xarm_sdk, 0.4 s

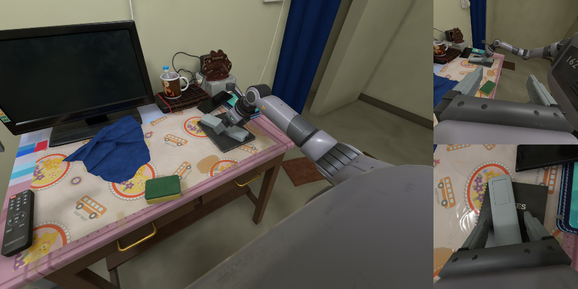R 619 -379 34, 56 20 -81, 35 -94 1, 76. L 398 121 302, 5 -98 -19, -100 -6 2, 94. Camera 130 -44 470, 63 -39 -67, -52 -85 0
right.set_servo_cartesian([619.1, -378.6, 34.1, 179.4, -36.3, 20.6])
right.set_gripper_position(689)
left.set_servo_cartesian([397.6, 120.7, 302.3, 174.4, -79.1, -81.3])
left.set_gripper_position(850)

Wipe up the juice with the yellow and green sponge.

right.set_servo_cartesian([603.9, -382.3, 64.1, 179.4, -36.3, 21.1])
